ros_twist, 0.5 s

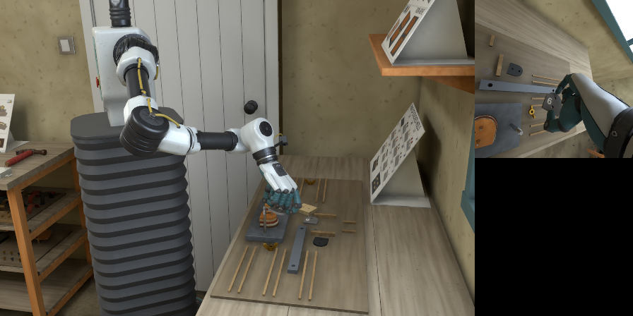R 308 -518 929, -18 3 -98, 47 -88 -11, 26, tips 16 19 107, 17 74 107, 6 45 63, -10 42 56, -22 42 51. Base. Camera -143 -1591 1486, 28 90 -32, 95 -31 -4

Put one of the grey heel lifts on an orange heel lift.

twist: {linear: {x: 0.029, y: 0.205, z: -0.008}, angular: {x: 0.00, y: -0.29, z: 0.79}}
gripper: {position: 0.010}
thumb: {thumb_x: 0.000, thumb_y: 0.000, thumb_z: 0.000}
index: {index_x: 0.000, index_y: 0.000, index_z: 0.000}
middle: {middle_x: 0.000, middle_y: 0.000, middle_z: 0.000}
ring: {ring_x: 0.000, ring_y: 0.000, ring_z: 0.000}
little: {little_x: 0.000, little_y: 0.000, little_z: 0.000}
cmd_vel: {linear: {x: 0.000, y: 0.000}, angular: {z: 0.000}}
